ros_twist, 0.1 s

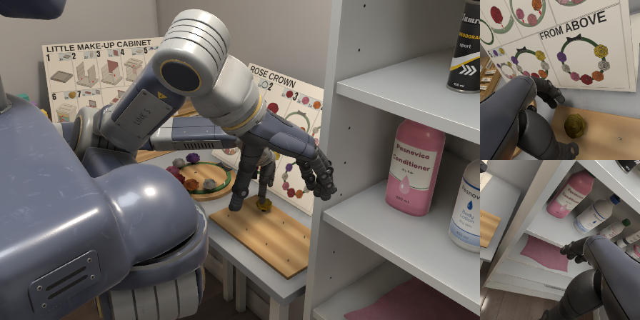R 300 -210 337, 0 0 -100, 91 -42 0, 96, tips 15 -12 123, 21 106 124, 4 106 125, -13 107 122, -28 104 102. L 631 70 71, 0 0 -100, -86 -51 0, 62, tips 15 -8 125, 24 -85 125, 6 -85 125, -10 -40 66, -21 -39 59. Base. Camera -132 -530 678, 66 59 -48, 67 -75 0

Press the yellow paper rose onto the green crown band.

right_twist: {linear: {x: 0.000, y: 0.000, z: 0.000}, angular: {x: 0.00, y: 0.00, z: 0.00}}
right_gripper: {position: 0.096}
right_thumb: {thumb_x: 0.000, thumb_y: 0.000, thumb_z: 0.000}
right_index: {index_x: 0.000, index_y: 0.000, index_z: 0.000}
right_middle: {middle_x: 0.000, middle_y: 0.000, middle_z: 0.000}
right_ring: {ring_x: 0.000, ring_y: 0.000, ring_z: 0.000}
right_little: {little_x: 0.000, little_y: 0.000, little_z: 0.000}
left_twist: {linear: {x: 0.008, y: 0.001, z: -0.091}, angular: {x: 0.00, y: 0.00, z: 0.00}}
left_gripper: {position: 0.057}
left_thumb: {thumb_x: 0.000, thumb_y: -0.039, thumb_z: 0.000}
left_index: {index_x: 0.001, index_y: 0.050, index_z: 0.001}
left_middle: {middle_x: 0.000, middle_y: 0.041, middle_z: 0.000}
left_ring: {ring_x: 0.000, ring_y: 0.000, ring_z: 0.000}
left_little: {little_x: 0.000, little_y: 0.000, little_z: 0.000}
cmd_vel: {linear: {x: 0.000, y: 0.000}, angular: {z: 0.00}}
